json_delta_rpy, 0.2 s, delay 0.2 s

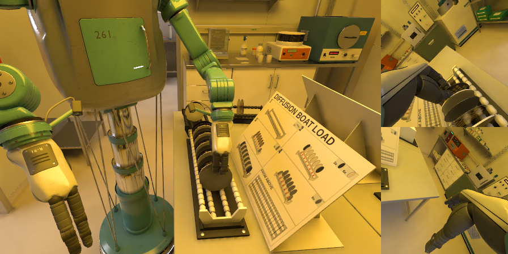R 487 -274 213, 0 0 -100, 100 0 0, 96, tips 15 -12 123, 21 106 124, 4 106 125. L 491 82 123, -1 1 -100, -81 59 1, 0, tips 15 -41 124, 21 -52 125, 4 -52 125. Base. Camera 787 -267 517, -66 56 -50, 64 77 1

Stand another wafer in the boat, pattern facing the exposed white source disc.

{"left": {"position": {"x": -0.2, "y": 0.2, "z": -0.3}, "rotation": {"roll": 0.5, "pitch": 0.8, "yaw": 0.0}}}
